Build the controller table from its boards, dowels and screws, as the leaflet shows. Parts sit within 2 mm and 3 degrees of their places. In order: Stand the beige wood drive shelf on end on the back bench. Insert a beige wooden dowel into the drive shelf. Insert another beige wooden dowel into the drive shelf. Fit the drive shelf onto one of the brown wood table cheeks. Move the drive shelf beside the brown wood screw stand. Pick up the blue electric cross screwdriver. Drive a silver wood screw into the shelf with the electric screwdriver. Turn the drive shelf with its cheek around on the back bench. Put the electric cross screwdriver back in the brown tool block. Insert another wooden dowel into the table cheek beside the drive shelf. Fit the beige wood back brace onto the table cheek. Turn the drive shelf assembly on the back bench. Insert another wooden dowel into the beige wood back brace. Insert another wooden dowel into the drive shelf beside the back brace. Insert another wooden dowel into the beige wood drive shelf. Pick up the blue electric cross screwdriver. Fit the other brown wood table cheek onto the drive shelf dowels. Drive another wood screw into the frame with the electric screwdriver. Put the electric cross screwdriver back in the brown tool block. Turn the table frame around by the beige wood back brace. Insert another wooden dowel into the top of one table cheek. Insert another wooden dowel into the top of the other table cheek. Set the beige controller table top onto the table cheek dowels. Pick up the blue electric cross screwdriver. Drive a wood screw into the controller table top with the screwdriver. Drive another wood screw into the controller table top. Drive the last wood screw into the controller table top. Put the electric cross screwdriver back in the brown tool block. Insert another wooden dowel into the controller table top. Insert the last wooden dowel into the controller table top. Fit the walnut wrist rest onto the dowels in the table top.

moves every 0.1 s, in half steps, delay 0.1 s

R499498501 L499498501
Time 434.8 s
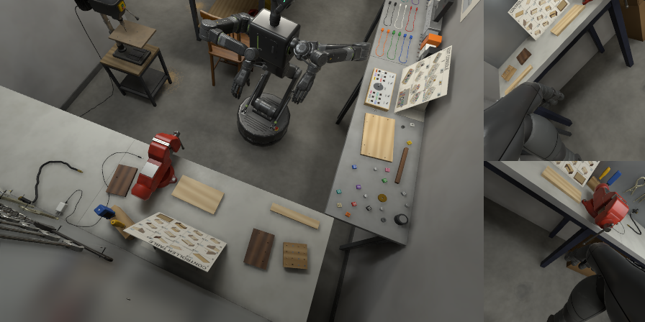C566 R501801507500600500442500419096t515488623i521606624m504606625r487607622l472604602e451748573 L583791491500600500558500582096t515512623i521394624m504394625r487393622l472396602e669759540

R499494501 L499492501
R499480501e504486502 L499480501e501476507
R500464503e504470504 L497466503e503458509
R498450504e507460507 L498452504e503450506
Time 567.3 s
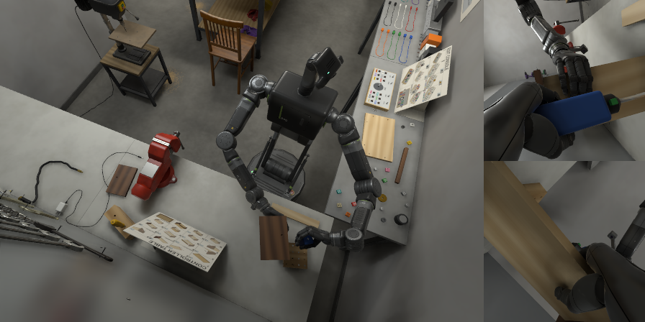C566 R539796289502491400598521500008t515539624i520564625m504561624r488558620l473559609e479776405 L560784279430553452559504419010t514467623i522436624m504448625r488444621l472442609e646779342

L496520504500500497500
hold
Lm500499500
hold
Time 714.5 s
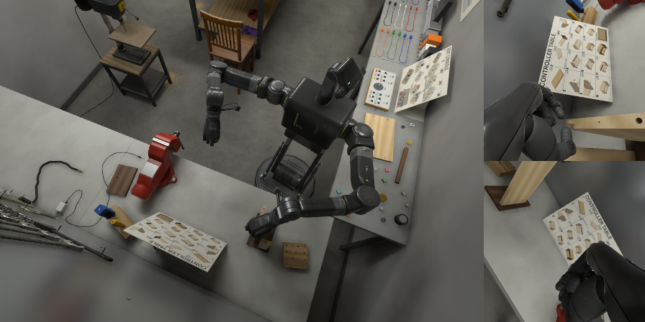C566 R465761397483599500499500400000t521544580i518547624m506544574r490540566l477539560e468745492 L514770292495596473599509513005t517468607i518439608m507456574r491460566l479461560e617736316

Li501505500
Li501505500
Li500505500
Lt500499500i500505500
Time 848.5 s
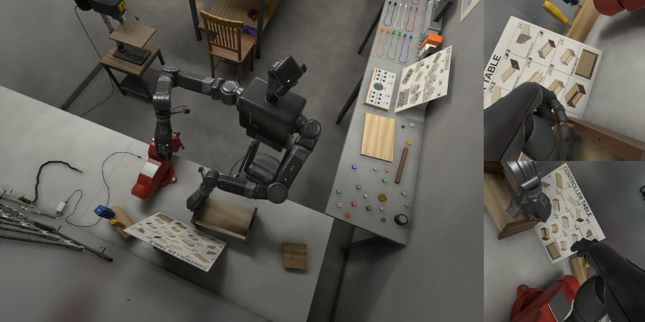C566 R411762393483599499505500400096t515469612i521624612m504624614r488624610l471620589e407746486 L441811328504596473588509546000t517463605i519447607m507457572r490460563l479461557e538770334

Lt502489494i502511493m500500497r500500497l500500498
Lm500500497r500500497l500500498
Lm500500497l500500498
L504504499
L506512500m500500497r499499498l500499498e500500500
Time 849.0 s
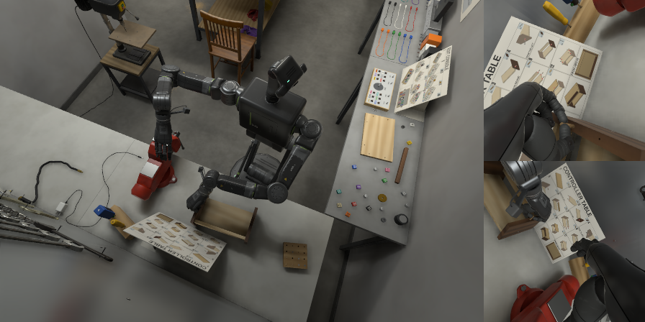C566 R411762393483599499505500400096t515469612i521624612m504624614r488624610l471620589e407746486 L441811328504596473588509546000t518463606i519447608m507456567r491460559l479461553e538770334

L506522500t502487493i502512492
L506528500t502485492i503514490m500499498l500499499
L507534499t503483490i504516488r500498499l500499499
L507536499t503481488i504519486m500499499
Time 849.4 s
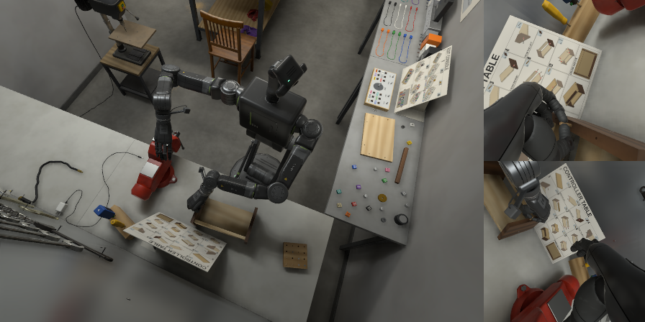C566 R411761393483599499505500400096t515469612i521624612m504624614r488624610l471620589e407746486 L441813328503596473588510546000t517463605i519447607m507456564r490459557l479460552e538771334

Lt504479487i505521484l500499499
L504518499t504477485i505522482r500499499
L503508500
L503500500
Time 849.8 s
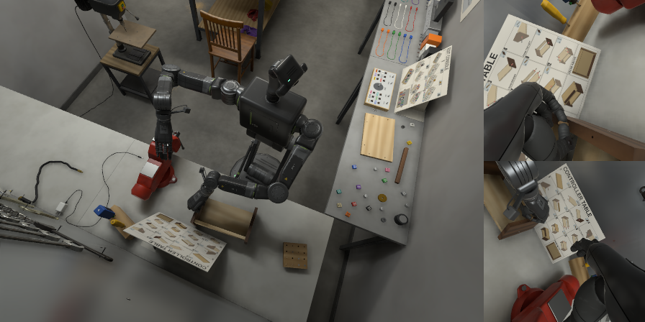C566 R411761393483599499505500400096t515469612i521624612m504624614r488624610l471620589e408746487 L441815328503596472588510546000t517462604i519446607m507455563r490458556l478459551e539772334

L501496499t502488493i503513492
Lt500500499i500501500
Lt500501499i500499499
L503496500t500502500i500498500
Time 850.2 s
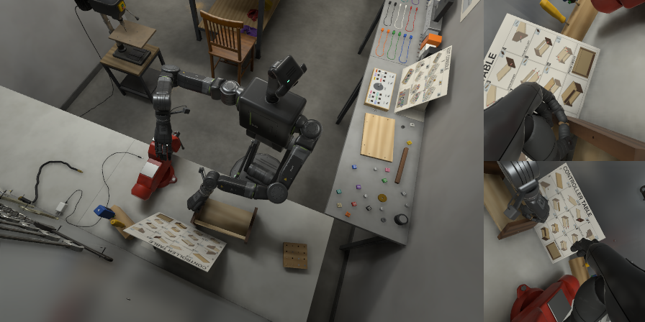C566 R411762393483599499505500400096t515469612i521624612m504624614r488624610l471620589e407746486 L441814328504596473588509546000t517464605i519446608m507455563r490457556l478458551e538771334

Lt500502500i500497500
Lt500503500i500497500
hold
Lt500501501i499496500m500501504r500501502l501502502
L504494502t500499501m500502507r500502506l501502505
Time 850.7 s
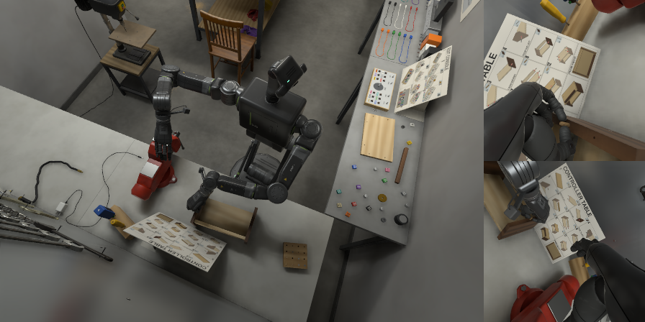C566 R411762393483599499505500400096t515469612i521624612m504624614r488624610l471620589e407746486 L441814328504596473588509546003t517467605i519443608m507455563r490457556l478459551e538771334

L506486500t500499501m500502507r500501504l500501504
L507480499m500500506r500501507l500501506
L507480499t501501501m500500502
L506486500m500500502r500501504
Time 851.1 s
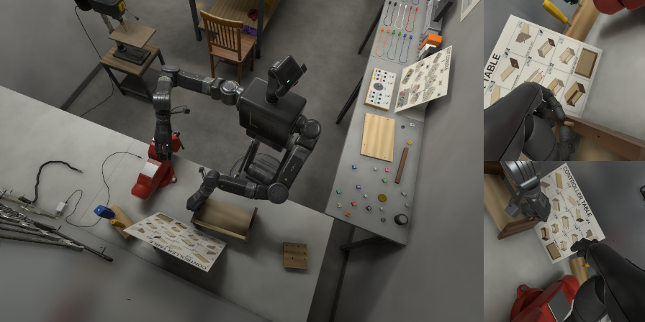C566 R411762393483599499505500400096t515469612i521624612m504624614r488624610l471620589e407746486 L441812328504596473588509546003t517466606i518439608m507457572r490460563l478461557e539770334

L504492502m500500502r500500502l500500502
hold
hold
Lt500495500i501505500m499499501
Ll501500500
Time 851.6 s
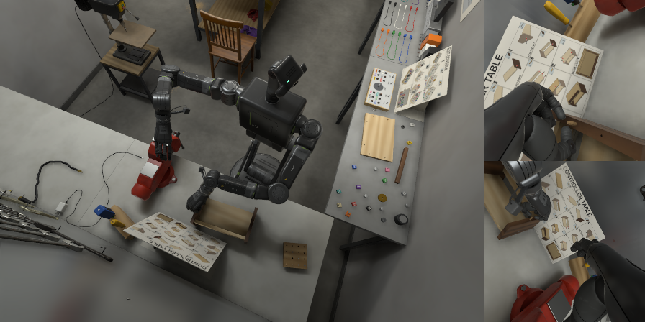C566 R411762393483599499505500400096t515469612i521624612m504624614r488624610l471620589e407746486 L442811328504596473588509546003t518467607i518440608m507457574r490460566l478461560e539770334

Li501505500
Li500505500
Lt500499500i500505500
Lt500498500
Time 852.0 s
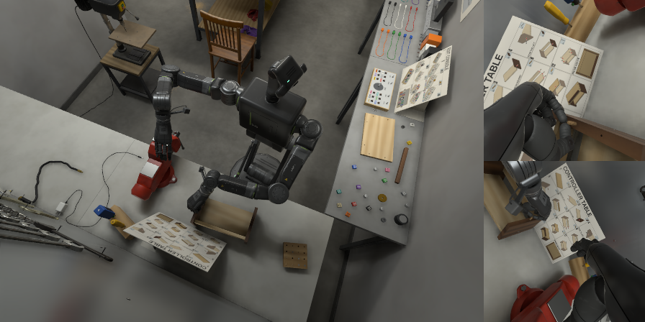C566 R411762393483599499505500400096t515469612i521624612m504624614r488624610l471620589e407746486 L442811328504596473588509546000t518462607i519446608m506457574r490460566l479461560e539770334

Lt500496500i500500499
Lt500496500
Lt500498498i501504498
Lt501491493i502512493m500500498r500500498l500500498
L503502500t503483487i505520486m500500497r500500497l500500497
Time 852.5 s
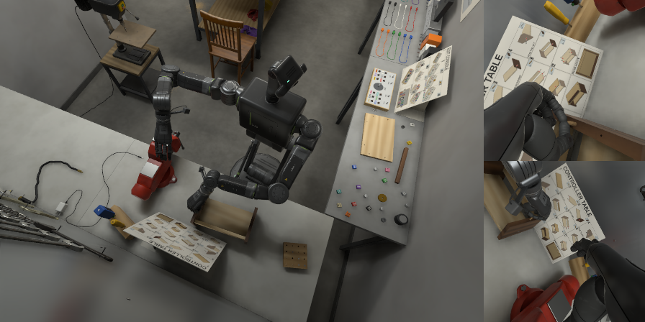C566 R411762393483599499505500400096t515469612i521624612m504624614r488624610l471620589e407746486 L442811328504596473588509546000t518459607i519446608m506456574r490460566l479461560e539770334

L504512502t503480485i504521484m500500497r500500497l501500497
L506522500m500500497r500500497l501500497
L507532499t504480485i505520484m500500497r500500497
L509540497t504479485m500500497r500500497l500500498
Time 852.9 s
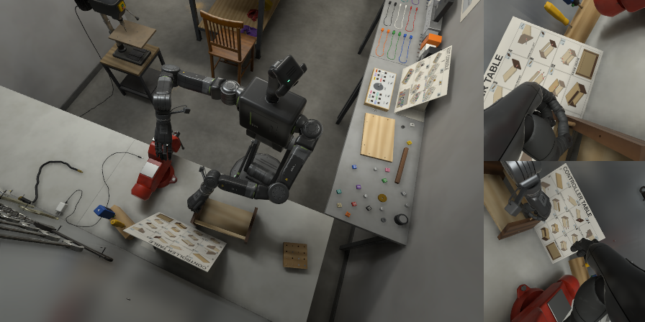C566 R411761393483599499505500400096t515469612i521624612m504624614r488624610l471620589e407746486 L441811328503596473588510546000t517458605i520449607m506456571r490460562l479461556e539770334

L509550497i505521483m500500497r500500497l500500498
L510554496t504480486i505520485m500500497l500499498e504518504
L511558495t503485490i504516489m500500497r500499497l500499498e504518504
L511556495t502489494i503513493m500500497l500499498
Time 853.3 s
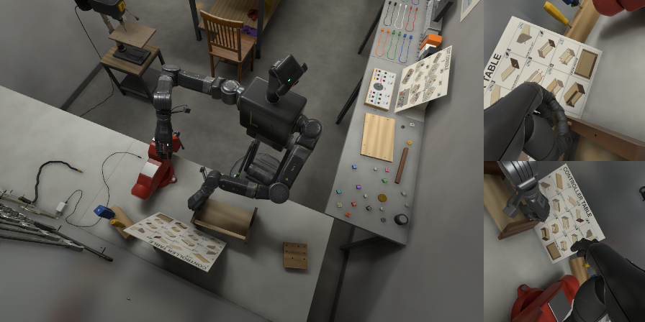C566 R412761393483599499505500400096t515469612i521624612m504624614r488624610l471620589e408746487 L441813328502596472588512545000t517458604i519448606m506456567r491460559l479461553e540772334

Lt502494497i502509496m500500497r499499497l500499498
Lt501499500i501505500m500500497l500499498
Lt500503503i500502503m500499497r500499498l500499498
Lt500504504i500498504m500500512r500501510l500502509
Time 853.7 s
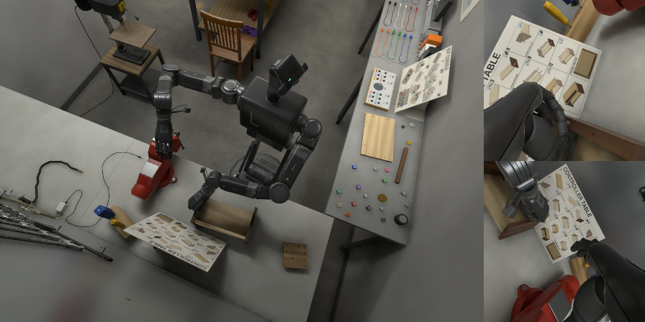C566 R412761394483599499505500400096t515469612i521624612m504624614r488624610l471620589e408746487 L442814328501596472588512546000t517458602i520447604m506456563r490459556l478459551e540772334

Lt500504505
Lm500500510
Li499497505
hold
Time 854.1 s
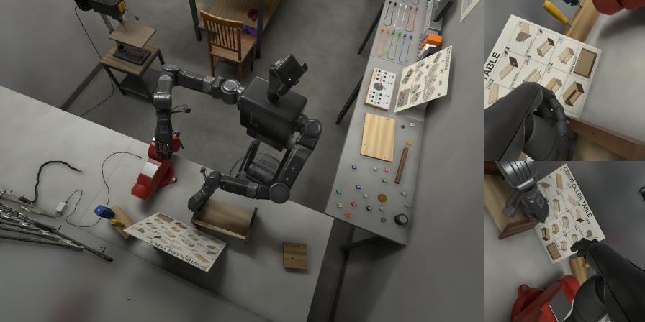C566 R412761393483599499505500400096t515469612i521624612m504624614r488624610l471620589e408746487 L442814328501596473588512546000t518458601i520447603m506457574r490460565l478461559e540772334

hold
Lt500508505i499494505m500500499l501500499
L509546495i499495505m500500497r500500498l501499498
Lt500507505r500500497l501500497
Lm500500497r500500497l500500497
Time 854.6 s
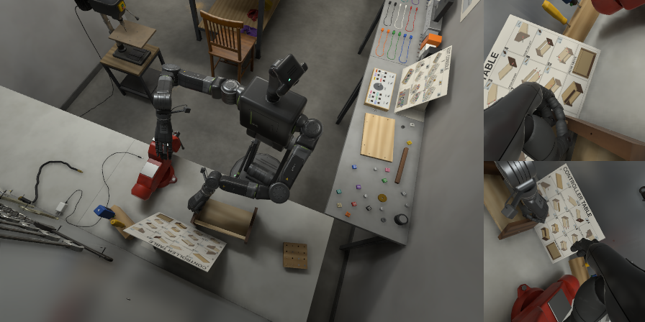C566 R411761394483599499505500400096t515469612i521624612m504624614r488624610l471620589e408746487 L441815328501596473588512545000t517458599i520445601m506456573r490460565l479461559e540772334

Lm500500497r500500497l500500498
Lt501503505i499498506r500499498l500499499
L510536493t501502505i499499505m500500499
L509522495t501501505i499500505r500499500
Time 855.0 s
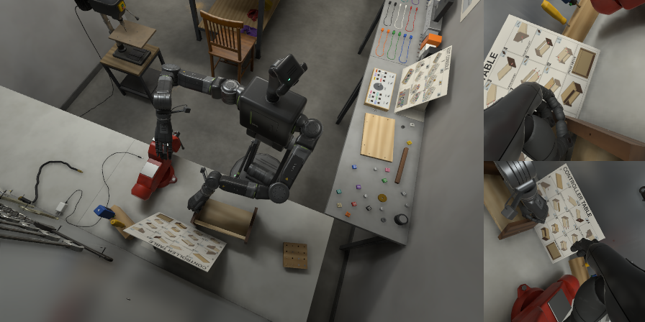C566 R411761394483599499505500400096t515469612i521624612m504624614r488624610l471620589e408745487 L441815329502596472588512545000t517459599i520445601m506456569r490459561l479460556e540772334

L506508494t501501504i499501504
L504498493t501500503i500502503
L504484493500498497500
L507468493t500503503i499498503m500500502r500500502l500500501
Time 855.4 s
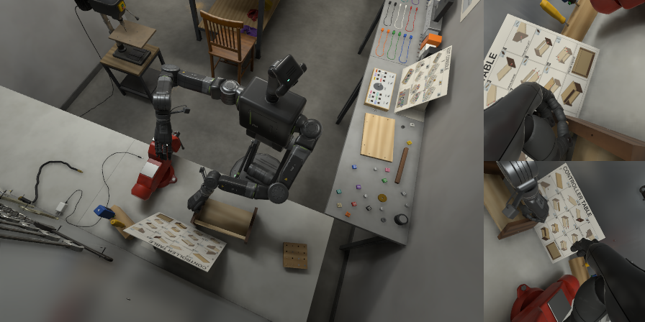C566 R411762393483599499505500400096t515469612i521624612m504624614r488624610l471620589e408746487 L441814328504596473588509546000t518459602i520446604m506456569r490459562l479460556e539771334

L520454489500496500500t500507503i499494503m500501503r500501503l500501503
L547454474503490500500t500508503i499493503m500500505r500501503
L573464458504486499500m500500502r500500502l500501502e553482466
L591480447504486499500m500499502r500500502e572488462
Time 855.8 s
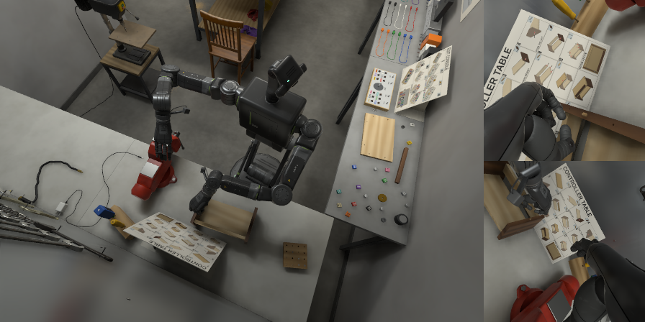C566 R411762393483599499505500400096t515469612i521624612m504624614r488624610l471620589e407745486 L448806324506597474586508550002t518466606i518440608m506457573r490460565l478461559e542768331

L599494442503488497500e583496465
L602502442501490499500m500500501e588502471
L601506443501490499500e594504477
L599510445501490499500e594504483
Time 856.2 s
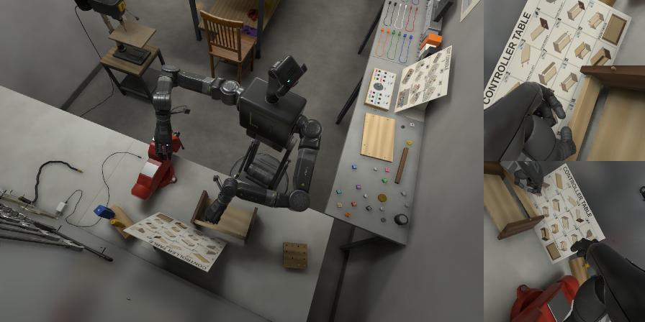C566 R411761393483599499505500400096t515469612i521624612m504624614r488624610l471620589e408746486 L468805312508597476582507557005t518467607i518438608m506456574r490460566l478461559e560767324

L599510445501492499500e594502488
L602512445500492500500e596502494
L600512446500492500500e593500500
L602514445501492499500e590498505
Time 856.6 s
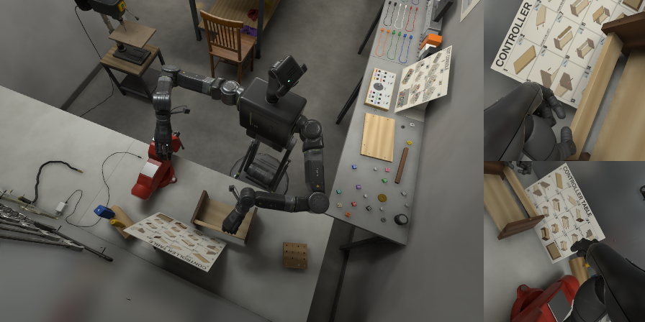C566 R411762393483599499505500400096t515469612i521624612m504624614r488624610l471620589e408746487 L489808301510597477578507563005t518467607i518438608m506457574r490460566l478461559e580768322

L600514446501492499500e590496511
L602514445500490500500e589494515
L600518446500492500500e584494519
L602520445499492499500e579490522
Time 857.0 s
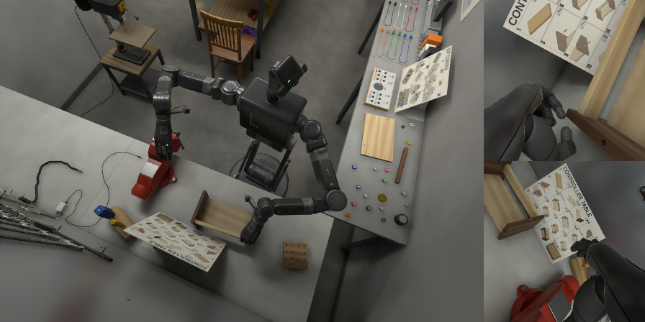C566 R411762393483599499505500400096t515469612i521624612m504624614r488624610l471620589e408746487 L510811290512597479574506567005t518467607i518438608m506457574r490460566l478461559e599767324

L602520448499490499500
L600524449499490501500
L599528447499490501500
L599532450497488500500
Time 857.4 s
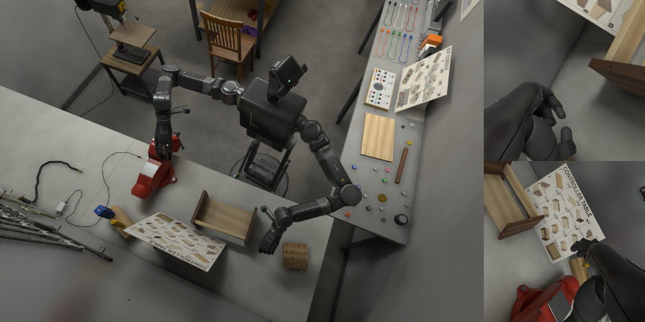C566 R411761393483599499505500400096t515469612i521624612m504624614r488624610l471620589e408746487 L531816278513597479569507572005t518467607i518438608m506457574r490460566l478461559e615765329

L593538453497488500500
L583548460497488500500
L570550466497488500500
L549544479497490500500
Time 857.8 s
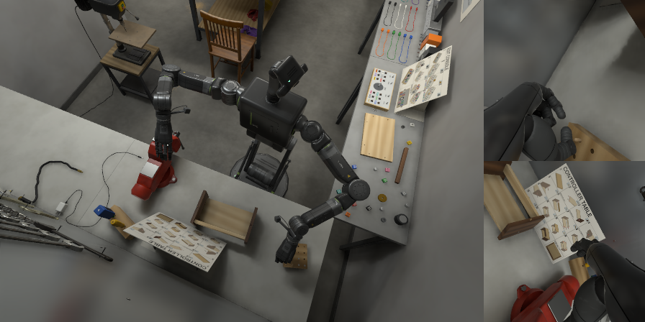C566 R411761393483599499505500400096t515469612i521624612m504624614r488624610l471620589e408746487 L550825269515596478563508578005t518467607i518438608m506457574r490460566l478461559e626765335

L527530488497492500500
L510514496
hold
hold
